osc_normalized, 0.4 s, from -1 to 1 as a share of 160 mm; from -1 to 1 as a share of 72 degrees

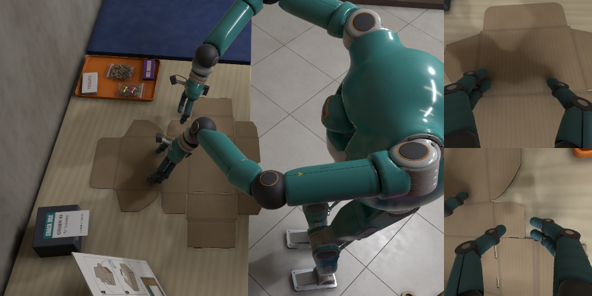R 583 -204 38, 33 22 -92, -4 -97 -25, 40, tips 0 -29 145, 12 28 147, -12 29 146. L 668 -14 22, 63 -3 -78, -12 -99 -6, 97, tips 0 58 145, 12 -58 147, -12 -54 147. Base. Camera 552 753 1171, -7 -58 -81, -100 5 4

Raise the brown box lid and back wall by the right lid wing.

[0.452, 0.020, 0.008, 0.092, 0.139, -0.283, 0.37, 0.000, 0.000, 0.000, 0.000, 0.000, 0.000, 0.000, -0.009, -0.001, -0.001, 0.000, -0.017, 0.000, 0.000, 0.000, -0.57, 0.000, 0.000, 0.000, 0.000, 0.000, 0.000, 0.000, -0.019, 0.004, 0.000, 0.000, 0.000]
